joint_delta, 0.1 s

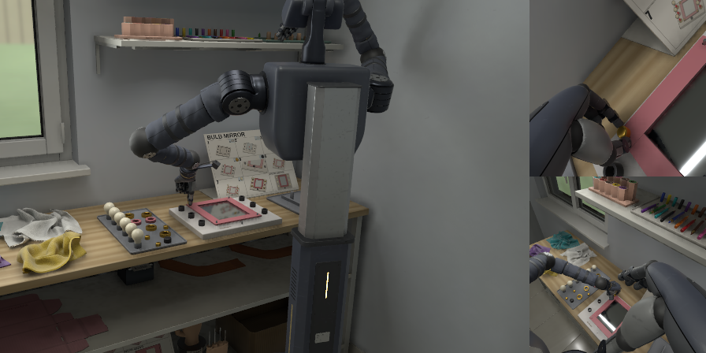R joints 104 28 -33 113 -68 97 -109, 288 -28 1460, -33 38 -87, 76 65 0, 96, tips 15 -12 123, 21 106 124, 4 106 125, -13 107 122, -28 104 102. L joints 35 52 -69 94 22 -45 60, 531 277 812, 0 0 -100, -100 3 0, 6, tips 16 -33 124, 16 -62 125, 7 -45 63, -10 -42 56, -22 -42 51. Torso joints 799. Base. Camera -1414 618 1503, 91 -30 -28, -30 -95 5

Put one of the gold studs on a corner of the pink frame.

Rt500500500 L502502501505503496498504t500503500i500497500r500501500l500500500 B500500500
